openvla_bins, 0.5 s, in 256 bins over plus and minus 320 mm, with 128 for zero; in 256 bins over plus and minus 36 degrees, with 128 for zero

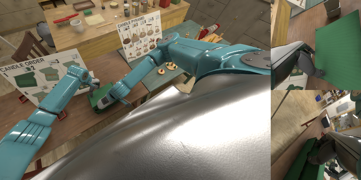R -182 88 582, -17 17 97, -87 44 -23, 29, tips 15 17 124, 15 77 125, 6 44 75. L -277 12 635, -21 76 62, -16 60 -79, 45, tips 13 -6 124, 15 -87 126, 6 -44 68. Base. Camera 649, 0 -46 -89

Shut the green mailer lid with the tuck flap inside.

128 130 130 129 127 128 77 128 128 128 128 128 128 128 128 128 128 129 129 139 128 125 114 128 130 128 128 126 128 128 128 128 128 128 128
